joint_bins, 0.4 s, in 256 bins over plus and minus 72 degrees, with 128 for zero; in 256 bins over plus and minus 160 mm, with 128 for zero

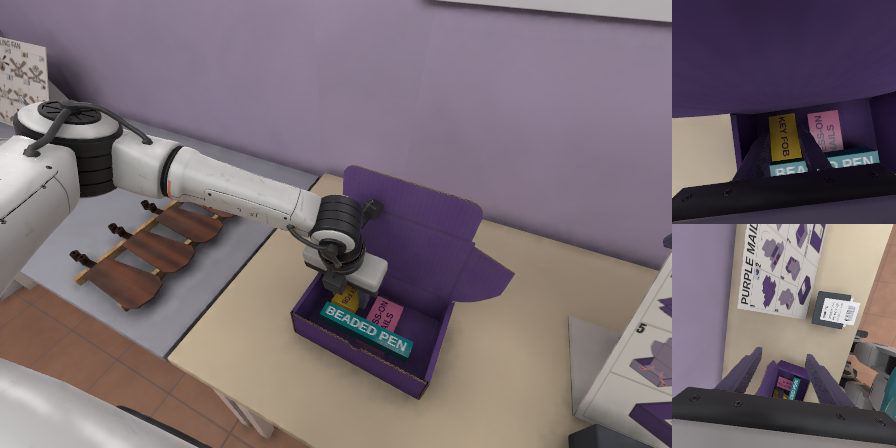R joints 139 51 -113 122 -70 84 -23, 402 -208 334, 26 -1 -97, -97 3 -26, 80. L joints 83 34 -108 106 -115 66 -108, 465 123 29, 22 -3 -97, -13 -99 0, 47. Torso joints 376. Base. Camera 143 29 567, 65 25 -71, 36 -93 0

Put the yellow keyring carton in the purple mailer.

128 128 128 129 128 128 128 159 128 128 128 129 128 128 129 124 128 128 128 128
